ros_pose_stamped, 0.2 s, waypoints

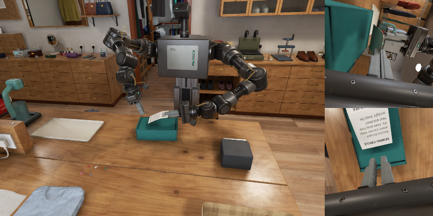R 617 -125 139, -6 30 -95, 98 18 0, 10. L 592 6 124, 18 -97 -14, 2 -14 99, 0. Base. Camera 1479 243 638, -85 -25 -46, -27 96 -3
right_pose: {position: {x: 0.6168, y: -0.1254, z: 0.1388}, orientation: {x: -0.632, y: -0.759, z: -0.099, w: 0.121}}
right_gripper: {position: 0.0098}
left_pose: {position: {x: 0.5924, y: 0.0065, z: 0.1242}, orientation: {x: 0.751, y: 0.067, z: 0.060, w: 0.654}}
left_gripper: {position: 0.0001}
base: {forward: 0.0000, left: 0.0000, turn_left: 0.000}

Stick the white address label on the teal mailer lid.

right_pose: {position: {x: 0.6124, y: -0.1032, z: 0.1253}, orientation: {x: -0.633, y: -0.758, z: -0.106, w: 0.120}}
right_gripper: {position: 0.0099}
left_pose: {position: {x: 0.5933, y: 0.0043, z: 0.0987}, orientation: {x: 0.751, y: 0.068, z: 0.061, w: 0.654}}
left_gripper: {position: 0.0004}
